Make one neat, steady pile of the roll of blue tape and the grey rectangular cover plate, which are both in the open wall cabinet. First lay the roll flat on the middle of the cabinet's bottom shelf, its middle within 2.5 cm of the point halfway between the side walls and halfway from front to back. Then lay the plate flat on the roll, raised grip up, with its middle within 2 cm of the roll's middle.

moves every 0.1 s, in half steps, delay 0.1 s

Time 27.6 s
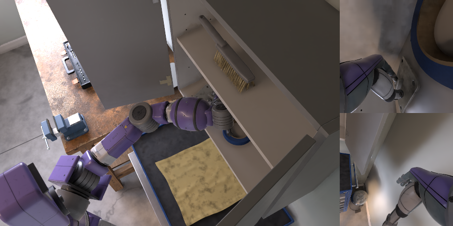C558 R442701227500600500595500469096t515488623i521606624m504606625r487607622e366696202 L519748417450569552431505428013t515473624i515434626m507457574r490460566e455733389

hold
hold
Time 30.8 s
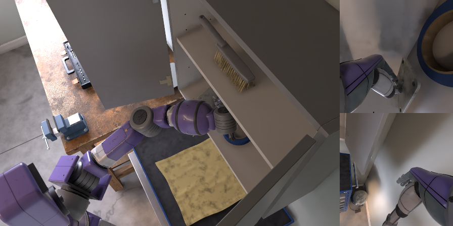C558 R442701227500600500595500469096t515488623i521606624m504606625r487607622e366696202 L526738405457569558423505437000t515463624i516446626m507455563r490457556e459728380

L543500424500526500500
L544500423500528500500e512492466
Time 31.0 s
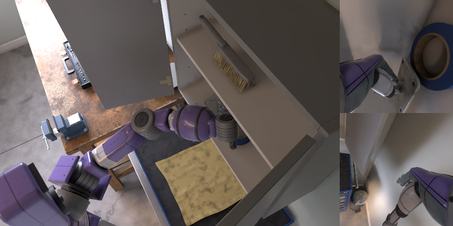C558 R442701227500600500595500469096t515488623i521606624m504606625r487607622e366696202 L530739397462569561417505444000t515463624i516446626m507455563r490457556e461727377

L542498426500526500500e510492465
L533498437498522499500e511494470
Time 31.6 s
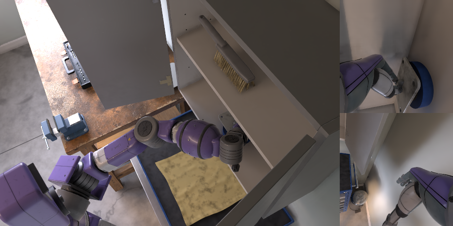C558 R442701227500600500595500469096t515488623i521606624m504606625r487607622e366696202 L540740380476569568407505463000t515463624i516446626m507455563r490457556e464726369

L503518497
L499512502
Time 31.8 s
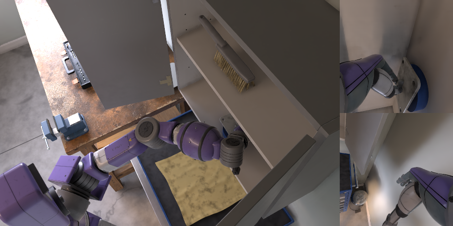C558 R442701227500600500595500469096t515488623i521606624m504606625r487607622e366696202 L541742380477570568407505463000t515463624i516446626m507455563r490457556e464727370

hold
L500504500
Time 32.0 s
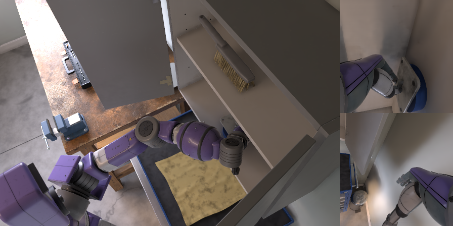C558 R441700227500600500595500469096t515488623i521606624m504606625r487607622e366696202 L541742380477570568407505463000t515463624i516445626m507455563r490457556e464727370

hold
hold
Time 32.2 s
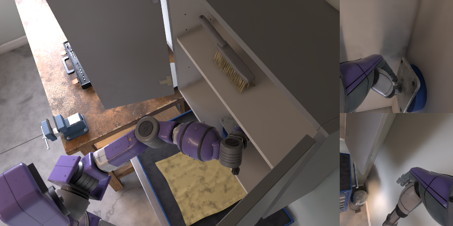C558 R441701227500600500595500469096t515488623i521606624m504606625r487607622e366696202 L541742380477570568407505463000t515463624i516445626m507455563r490457556e464727370

L500500500
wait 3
L500500500
Lt502487496i503515494
hold
hold
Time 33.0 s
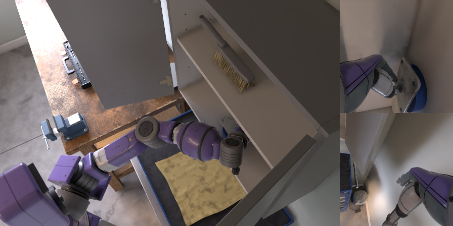C558 R441701227500600500595500469096t515488623i521606624m504606625r487607622e366696202 L541742380477570568407505463000t515464624i517446625m507455563r490457556e464727370

Lt501488496i502514494
Lt500494498i500507497
Lt499500500i499500500
Lt500501500i500499500
Lt500502500i500498500
Lt500502500i500498500
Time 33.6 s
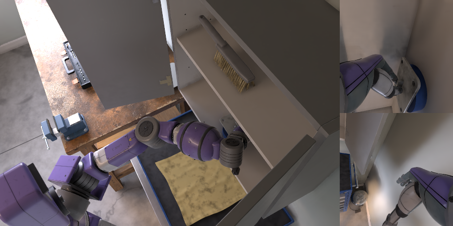C558 R441701227500600500595500469096t515488623i521606624m504606625r487607622e366696202 L541742380477570568407505463001t515465624i516444626m507455563r490457556e464727370

Lt500503500i500497500
Lt500510500i499490500m500501504r500501504
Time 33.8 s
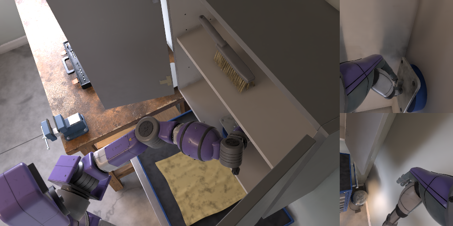C558 R442701227500600500595500469096t515488623i521606624m504606625r487607622e366696202 L541742380477570568407505463003t515466624i516442626m507455563r490457556e464727370

Lt501512500i499490500r500502506
Lm500502505r500503507
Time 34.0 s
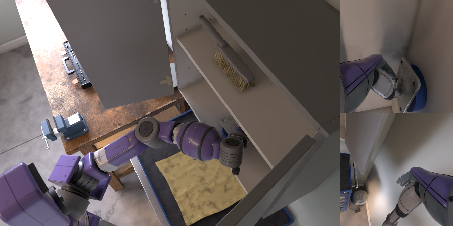C558 R441701227500600500595500469096t515488623i521606624m504606625r487607622e366696202 L541742380477570568407505463013t514473624i516435626m507456566r490459559e464727370

Lt501507500m500500506r500501505
Lr500500504
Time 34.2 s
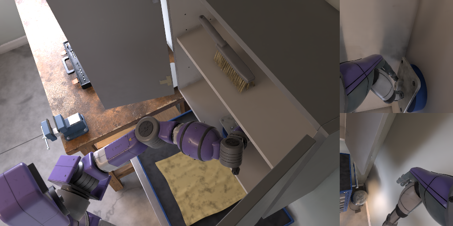C558 R441701227500600500595500469096t515488623i521606624m504606625r487607622e366696202 L541742380477570568407505463018t514477624i515433626m507457569r490460563e464727370

Lt501502500m499499504
L500496497
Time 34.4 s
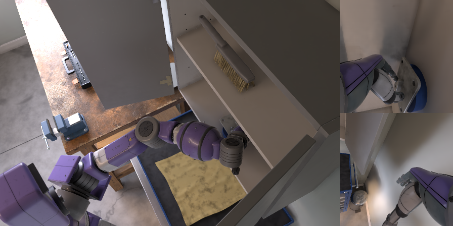C558 R442701227500600500595500469096t515488623i521606624m504606625r487607622e366696202 L541742380477570568407505463020t514479624i515432626m507456572r490460565e464727370

L496488492t502500500m500500502
L488478483500502500500t501497500
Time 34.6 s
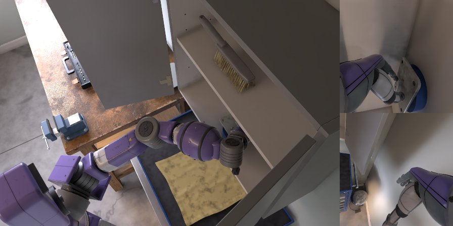C558 R442701227500600500595500469096t515488623i521606624m504606625r487607622e366696202 L540741379477570568407505463020t515479624i515432626m506456573r490460566e464727369

L476470473500504500500t500495500m500500501
L453470462500508500500
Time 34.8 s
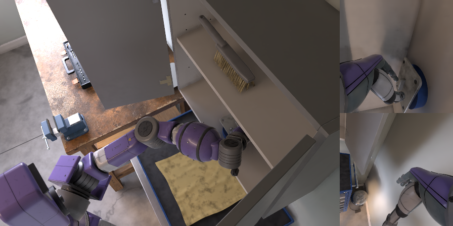C558 R442701227500600500595500469096t515488623i521606624m504606625r487607622e366696202 L538738376478570568407505465017t516476624i515432626m506457574r490460566e463725369

L434478452500514500500
L418478442500520500500
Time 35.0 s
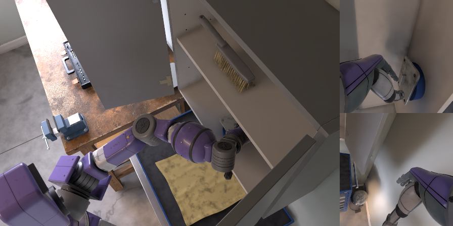C558 R442701227500600500595500469096t515488623i521606624m504606625r487607622e366696202 L532735371482570569405505470015t516474624i515432626m506457574r490460566e461724374

L416474438500524500500e466474536
L421472439500526503500e463460524
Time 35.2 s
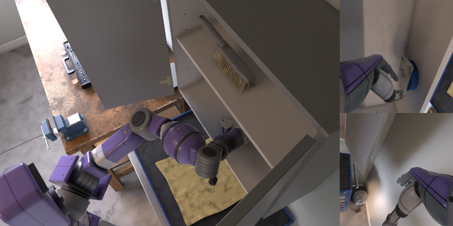C558 R442701227500600500595500469096t515488623i521606624m504606625r487607622e366696202 L523733365489570571403506478015t516474624i515432626m506457574r490460566e457722378

L428472442500526503500e462456516
L445478453499522502500e471468510
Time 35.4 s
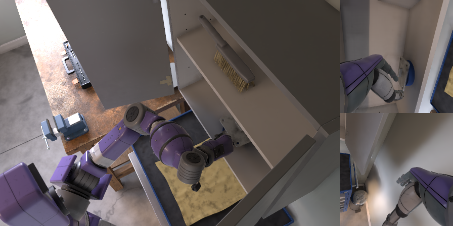C558 R441700227500600500595500469096t515488623i521606624m504606625r487607622e366696202 L516730359495569572401506488015t516474624i515432626m506457574r490460566e453718380

L458482463499518502500e479478507
L473488479499510502500e488486503
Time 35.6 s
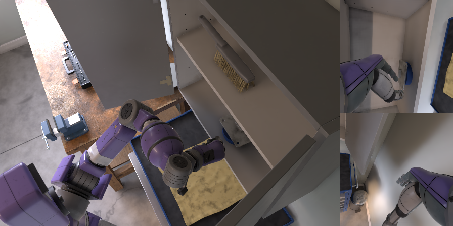C558 R441700227500600500595500469096t515488623i521606624m504606625r487607622e366696202 L511728355500569572400506495015t516474624i515432626m506457574r490460566e451715381

L488494490499504502500
hold
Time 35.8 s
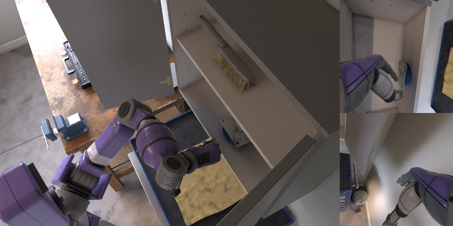C558 R441701227500600500595500469096t515488623i521606624m504606625r487607622e366696202 L510727354502569572400505497015t516474624i515432626m506457574r490460566e450714381

hold
hold
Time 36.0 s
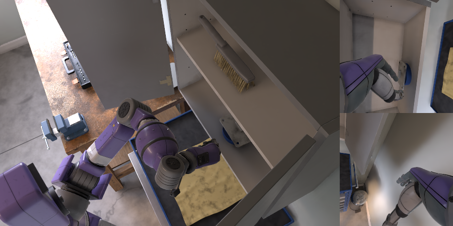C558 R442701227500600500595500469096t515488623i521606624m504606625r487607622e366696202 L510727354501569572400505497015t516474624i515432626m506457574r490460566e450714381

hold
hold
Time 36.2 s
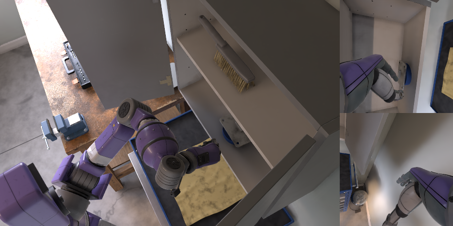C558 R442701227500600500595500469096t515488623i521606624m504606625r487607622e366696202 L510727354501570572400505497015t516474624i515432626m506457574r490460566e450714381

hold
hold
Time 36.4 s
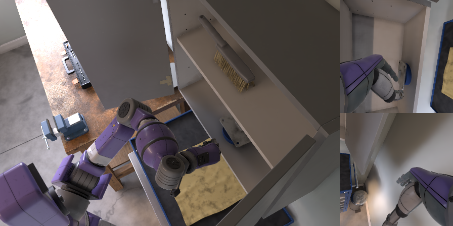C558 R441701227500600500595500469096t515488623i521606624m504606625r487607622e366696202 L510727354501570572400505497015t516474624i515432626m506457574r490460566e450714381

hold
hold
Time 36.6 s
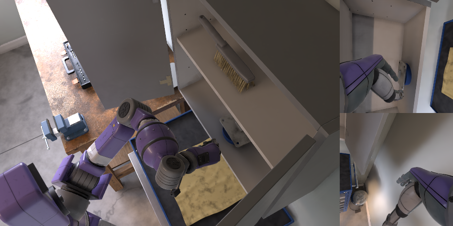C558 R442701227500600500595500469096t515488623i521606624m504606625r487607622e366696202 L510727354501570572400505497015t516474624i515432626m506457574r490460566e450714381

hold
hold
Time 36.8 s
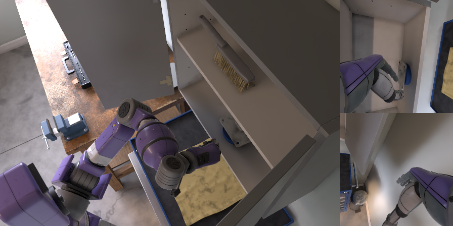C558 R441701227500600500595500469096t515488623i521606624m504606625r487607622e366696202 L510727354501570572400505497015t516474624i515432626m506457574r490460566e450714381

done
